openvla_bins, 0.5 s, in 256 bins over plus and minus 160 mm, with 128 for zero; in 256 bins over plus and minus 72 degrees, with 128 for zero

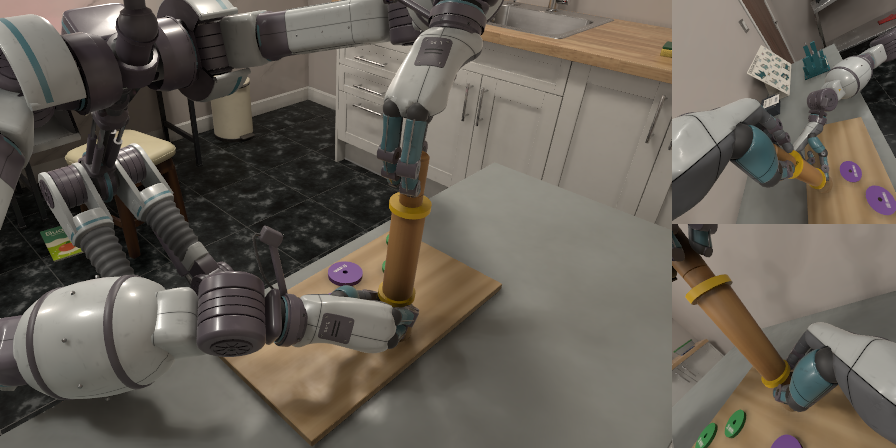R 83 120 781, 48 -2 88, 84 31 -45, 11, tips 23 37 153, 23 79 155, 9 56 79. L 90 -66 665, -1 83 56, 40 -51 76, 19, tips 22 -37 152, 34 -70 154, 7 -83 155. Camera 1411, 2 -84 -55

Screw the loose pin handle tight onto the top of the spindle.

128 128 128 128 128 128 0 128 128 128 128 128 128 128 128 128 128 128 128 129 60 83 88 127 137 129 128 114 129 129 122 128
